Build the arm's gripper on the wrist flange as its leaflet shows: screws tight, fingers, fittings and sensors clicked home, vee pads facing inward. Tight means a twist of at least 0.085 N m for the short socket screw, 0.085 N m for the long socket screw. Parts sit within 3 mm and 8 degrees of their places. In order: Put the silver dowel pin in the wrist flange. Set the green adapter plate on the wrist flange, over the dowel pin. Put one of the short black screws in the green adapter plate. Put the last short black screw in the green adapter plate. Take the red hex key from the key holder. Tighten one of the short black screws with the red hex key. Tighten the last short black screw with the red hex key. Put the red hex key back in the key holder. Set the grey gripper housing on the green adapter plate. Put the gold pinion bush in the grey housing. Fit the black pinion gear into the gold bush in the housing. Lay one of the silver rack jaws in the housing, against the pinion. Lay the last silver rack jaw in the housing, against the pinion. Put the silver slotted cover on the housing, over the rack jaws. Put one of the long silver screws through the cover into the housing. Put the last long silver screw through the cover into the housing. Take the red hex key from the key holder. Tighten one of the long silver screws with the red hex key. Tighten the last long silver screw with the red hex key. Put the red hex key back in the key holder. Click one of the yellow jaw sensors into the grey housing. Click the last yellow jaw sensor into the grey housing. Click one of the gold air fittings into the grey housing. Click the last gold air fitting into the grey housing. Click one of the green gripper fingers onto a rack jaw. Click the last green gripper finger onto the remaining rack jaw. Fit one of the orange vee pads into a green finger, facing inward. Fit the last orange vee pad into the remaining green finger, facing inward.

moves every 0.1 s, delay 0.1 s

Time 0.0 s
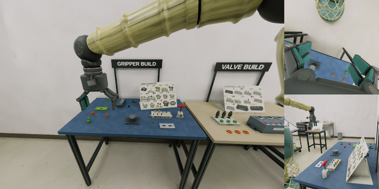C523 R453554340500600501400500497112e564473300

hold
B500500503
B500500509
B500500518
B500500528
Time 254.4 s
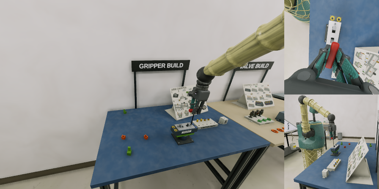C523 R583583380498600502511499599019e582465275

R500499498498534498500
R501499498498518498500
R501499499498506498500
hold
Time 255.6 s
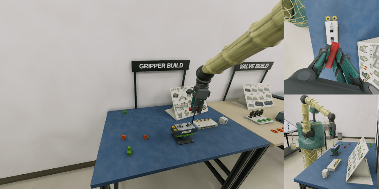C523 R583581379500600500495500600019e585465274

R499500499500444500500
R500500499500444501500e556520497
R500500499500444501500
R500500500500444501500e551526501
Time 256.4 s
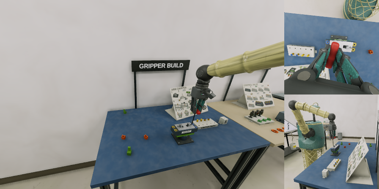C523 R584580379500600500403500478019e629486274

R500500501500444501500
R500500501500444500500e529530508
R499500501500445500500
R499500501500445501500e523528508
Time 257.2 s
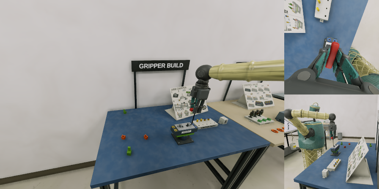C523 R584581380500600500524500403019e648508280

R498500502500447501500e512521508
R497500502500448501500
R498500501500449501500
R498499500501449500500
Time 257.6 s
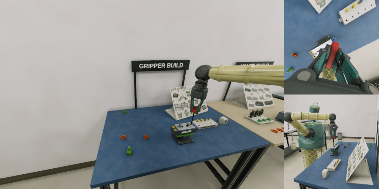C523 R584581381500600500592500460019e654518284

R498499500501453500500e507515505
R498500500500460500500
R499500501500473501500
R499499500500488501500
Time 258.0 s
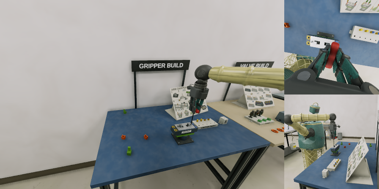C523 R583581381500600500598500518019e656523286

R499499499500497500500
hold
hold
hold
hold
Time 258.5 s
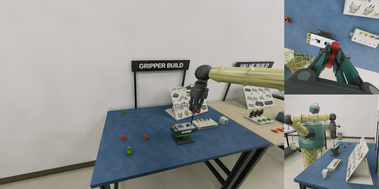C523 R583581381500600500598500521019e656523286

hold
R500500499
hold
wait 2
R499501500
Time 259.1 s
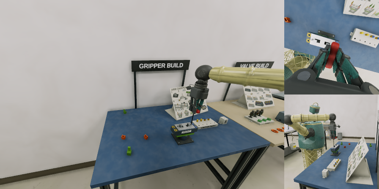C523 R583581381500600500598500521019e657523285

R499502500
R499503500
R499504500500501500500
R500503500500508500500
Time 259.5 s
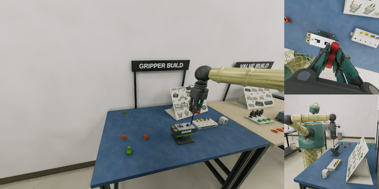C523 R583582381500600500598500520019e656523286

R500501500500517500500
R500501500500532499500e497493498
R500501499500545499500
R500501499500552499500
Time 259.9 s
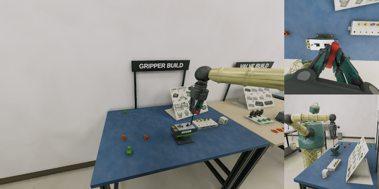C523 R583582381500600500597500474019e655520285

R501501498500553499500e492484494
R500501498499553499500
R501501498499553499500e490482495
R501501498499553499500
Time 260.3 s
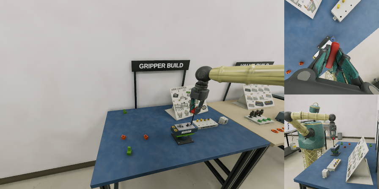C523 R584582381500600501556501417019e652515282

R501501497499553499500
R500501497498554499500e483477495
R500501498498553499500
R500501498498554499500e477474497
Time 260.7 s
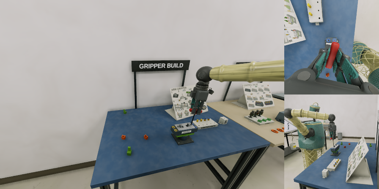C523 R584582380499600502477502403019e647506279

R499501498498554499500
R499501498498553499500e472471497
R499501498497553499500
R500501499497553499500e466471499
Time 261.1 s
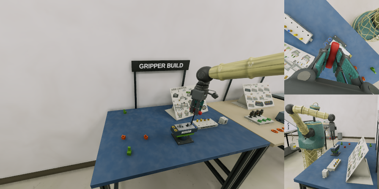C523 R584583380499600502409500459019e635491275

R499501499497554499500
R500500498498553498500e459471499
R500500498498554498500
R501500499498553499500e453473501
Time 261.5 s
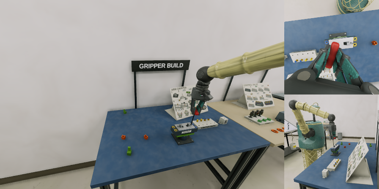C523 R584583380499600502405498530019e623482274

R501500499498554499500e451475503
R501500499497554498500
R501500499498553498500e443478505
R501500498498553497500e443481506
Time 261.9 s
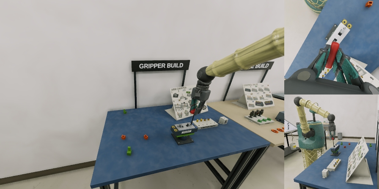C523 R584583380497600501458498591019e604472273

R501500498498552497500
R501499498498547497500
R501499498498538497500e451492508
R502499499498522497500
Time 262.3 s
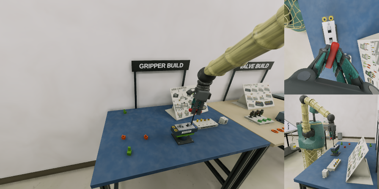C523 R584583379497600502536499593019e580464275

R502499499498508497500
hold
hold
R501497498498495497500
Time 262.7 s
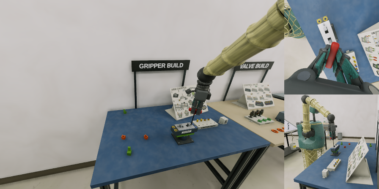C523 R584583379498600502543499590019e577464276

R501494498498490497500
R501494498498482498500
R500497500499472499500e526505498
R499500501500459500500
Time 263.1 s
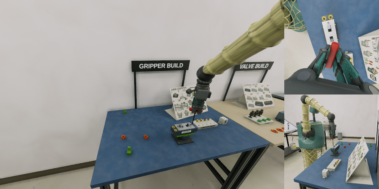C523 R584581379500600500523500597019e579464275

R499501500500448500500e554514495
R499500499500444501500
R500499500500444501500
R500500500500444500500e552524500
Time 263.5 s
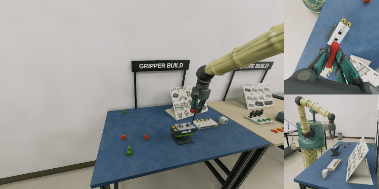C523 R584581379499600500439500579019e605472273

R499500500500444500500
R500501500499444501500e546529504
R500501500499444500500
R500500501500443500500e540531505
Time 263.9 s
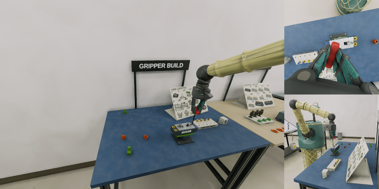C523 R584581379500600499400500504019e625484274

R499499500500443501500
R500500501500443501500e534531507
R499501501500444501500
R498501501500445500500e524528508
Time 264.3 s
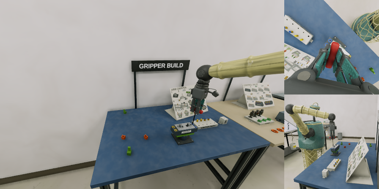C523 R585581380500600500433500426019e640498277

R498500501500445500500
R499499501500446501500
R498500501500446501500e517524507
R498500501500446501500
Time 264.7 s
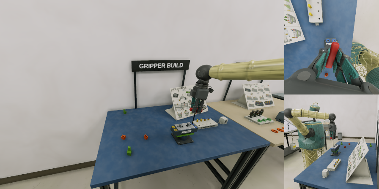C523 R584581380500600500510500400019e649508280

R498500501500446500500
R497500501501447500500e511519507
R497500501500447501500
R498500500500448501500
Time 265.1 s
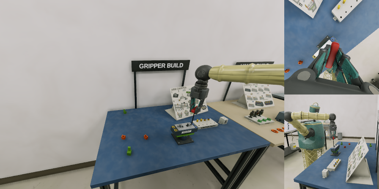C523 R583581381500600500580500439019e653517284

R499500500500448501500e508517505
R498499500500451500500
R498500500500458500500
R498500500500470500500
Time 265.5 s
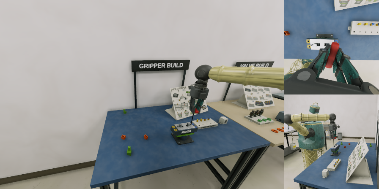C523 R583581381500600500600500501019e655521285

R499499500500485500500
hold
hold
R499502499e503504501
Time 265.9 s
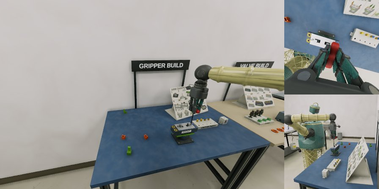C523 R583581381500600500598500521019e656523286

R499503499
R499504499
R499505500500501500500
R500505500500508500500
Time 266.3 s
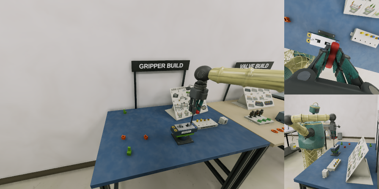C523 R583582381500600501598499520019e657524287

R501505500499519501500
R501505500500534500500
R500505499500546499500e495490496
R501505499499551499500
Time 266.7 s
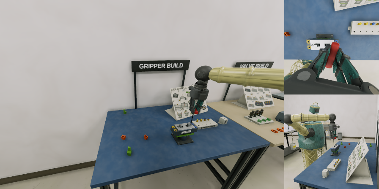C523 R583582381500600502596500474019e656521285

R502505499499552500500
R502505498498552500500e492484496
R501505498498552499500e491484496
R501505498498553499500e488482496
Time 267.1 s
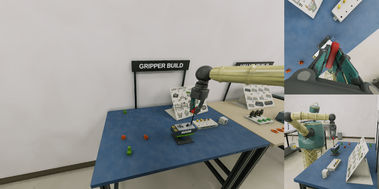C523 R584582381499600501549501413019e653515282

R502502498499554498500e486478494
R502501498499555498500
R501501498498555498500
R501501498498556498500e478472496
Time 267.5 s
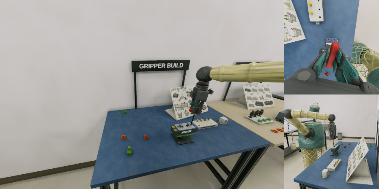C523 R584582380498600502469501405019e647505278

R501501497497556498500
R502501497497557498500e471470497
R501501497497558498500
R501501497497558498500e463467498
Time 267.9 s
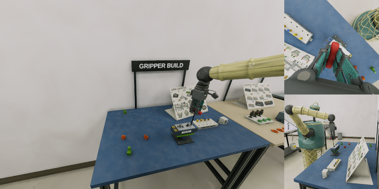C523 R584583380498600502408499461019e636493275

R501501498497558498500
R501501498497558498500e456468500
R501501498497558498500
R502500498497558499500
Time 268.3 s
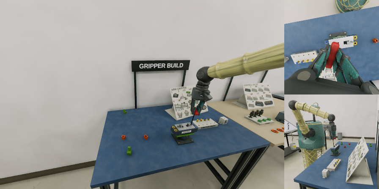C523 R584583380498600502411498546019e620480274

R502500498497557499500e448473502
R501500498497558498500e444475503
R501500498498558497500
R501500498498558497500e437479506
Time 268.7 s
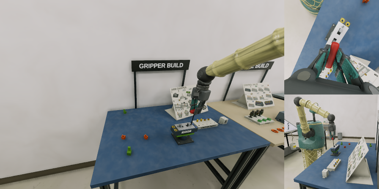C523 R584583380497600501467498595019e604472273

R502500498498558497500
R503499498497553498500e440487509
R503499498498538497500
R503499497498522496500
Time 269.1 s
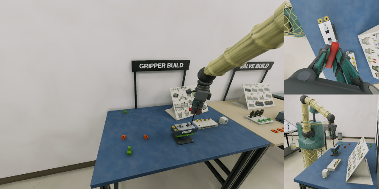C523 R584583379497600502545500589019e582465275

R503499497498511497500
R503499498
hold
hold
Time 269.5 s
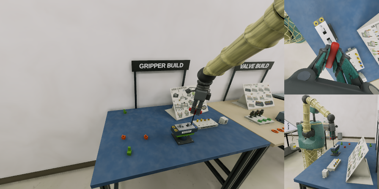C523 R584583380497600502556500583019e575464276

R502499498498498497500
R502499498498495497500
R503498498498496498500
hold
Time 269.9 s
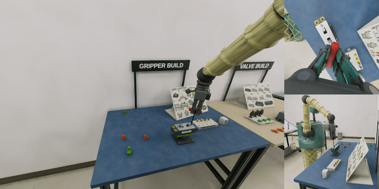C523 R584583379498600502552500586019e576464276

hold
hold
R501486498499494497500e500498494
R499474498499485497500e508497488
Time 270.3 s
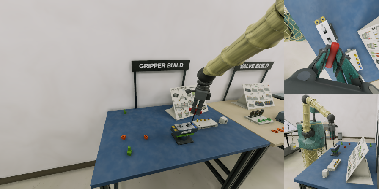C523 R585581379499600501548500588019e577464274

R495474497499471499500e524501487
R492484498499457500500e540506489
R493492500500450501500e547511493
R493496500500448501500e548514497
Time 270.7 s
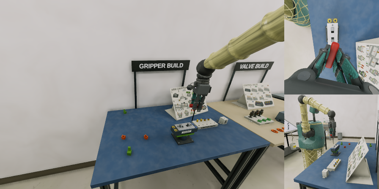C523 R582573379500600500490500600019e591466270

R491498499500449500500e547517500
R490499498500449500500e545519502
R492500499500450501500e542521504
R492500499500449501500e540523506
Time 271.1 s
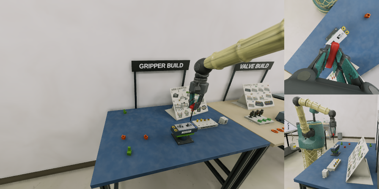C523 R578572378500600500423500563019e611474270

R492500498500449500500e538524507
R492500498500450500500e535524508
R491500498499449501500e532525510
R491500499499449501500e529526511
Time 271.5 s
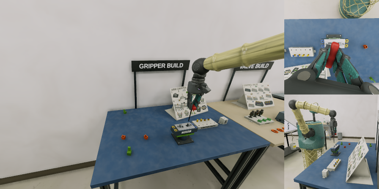C523 R575572378500600500400500500019e623482273

R492500499500449500500e526525511
R492500498500448500500e524524511
R491500498500448501500e521524512
R491500499500449501500e518523511
